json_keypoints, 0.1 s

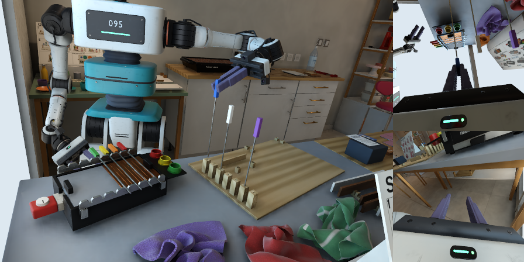R 298 -33 676, 42 82 -39, 71 -56 -43, 50. L 365 359 1071, 52 -73 -44, 82 57 1, 11. Base. Camera 1137 244 1241, -92 8 -38, 4 99 11
{"right": {"points": [247.6, -131.6, 723.1, 273.0, -13.4, 690.9, 322.5, -53.0, 661.1]}, "left": {"points": [302.8, 446.8, 1123.8, 377.6, 367.6, 1071.3, 352.4, 349.9, 1071.1]}, "base": [0.0, 0.0, 0.000]}

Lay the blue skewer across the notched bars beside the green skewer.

{"right": {"points": [247.7, -131.6, 722.9, 273.1, -13.5, 690.8, 322.6, -53.0, 661.0]}, "left": {"points": [309.1, 428.6, 1152.5, 376.5, 346.3, 1096.1, 359.7, 335.5, 1095.2]}}
